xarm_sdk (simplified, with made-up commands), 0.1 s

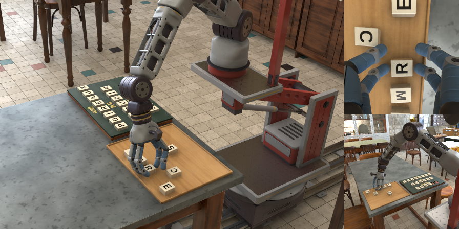R 870 353 33, -2 34 -94, 100 8 1, 42, tips 18 -29 147, 18 29 147, -18 29 146, -18 -29 147. Base. Camera 1491 1342 936, -49 -70 -52, -83 55 4
arm.set_servo_cartesian([870.3, 353.0, 32.9, 179.7, -20.0, 94.7])
arm.set_gripper_position(285)
arm.move_thumb(18.4, -29.3, 147.0)
arm.move_index(18.4, 29.0, 146.9)
arm.move_middle(-18.4, 28.9, 146.3)
arm.move_ring(-18.4, -29.2, 146.9)
base.move(0.0, 0.0, 0.0)

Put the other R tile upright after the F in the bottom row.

arm.set_servo_cartesian([870.3, 352.0, 32.9, 179.6, -20.0, 94.7])
arm.move_thumb(18.4, -28.9, 147.0)
arm.move_index(18.4, 28.6, 146.8)
arm.move_middle(-18.4, 28.5, 146.3)
arm.move_ring(-18.4, -29.1, 147.0)
base.move(-0.1, 0.0, 0.0)
